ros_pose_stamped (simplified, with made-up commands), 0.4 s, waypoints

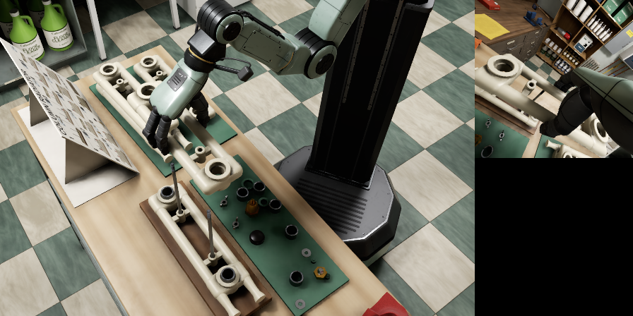R 619 -300 293, -1 0 -100, 85 -53 -1, 81, tips 19 7 149, 31 107 150, 8 106 150, -14 51 68. Base. Camera 1227 77 1126, -56 -23 -79, -38 93 0
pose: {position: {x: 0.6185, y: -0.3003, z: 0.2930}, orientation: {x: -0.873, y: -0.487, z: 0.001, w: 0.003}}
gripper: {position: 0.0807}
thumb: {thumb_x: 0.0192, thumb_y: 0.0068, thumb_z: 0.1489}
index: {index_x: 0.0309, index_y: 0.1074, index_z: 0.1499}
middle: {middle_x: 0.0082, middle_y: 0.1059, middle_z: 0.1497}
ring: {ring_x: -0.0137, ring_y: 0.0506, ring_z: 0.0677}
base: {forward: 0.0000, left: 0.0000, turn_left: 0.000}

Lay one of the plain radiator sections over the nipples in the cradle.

pose: {position: {x: 0.7045, y: -0.2457, z: 0.3078}, orientation: {x: -0.877, y: -0.480, z: -0.003, w: 0.001}}
gripper: {position: 0.0659}
thumb: {thumb_x: 0.0216, thumb_y: 0.0488, thumb_z: 0.1428}
index: {index_x: 0.0296, index_y: 0.0848, index_z: 0.1489}
middle: {middle_x: 0.0073, middle_y: 0.0833, middle_z: 0.1456}
ring: {ring_x: -0.0137, ring_y: 0.0506, ring_z: 0.0676}
